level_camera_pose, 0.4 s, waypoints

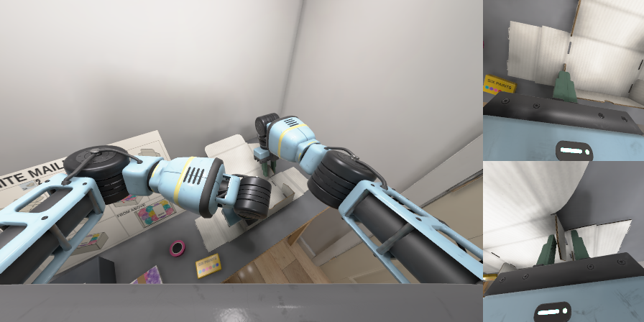R 118 529 431, 12 96 -25, 86 2 51, 30. L -8 493 228, -16 95 28, 86 -1 51, 0. Base. Head 0 47. Camera 566, 0 73 68, 100 0 0
R529632358512596475586502551030 L498623307484595528586499551000 B500500500 E500500

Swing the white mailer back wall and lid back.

R530632358512596476586502551000 L498624307484595527586500551000
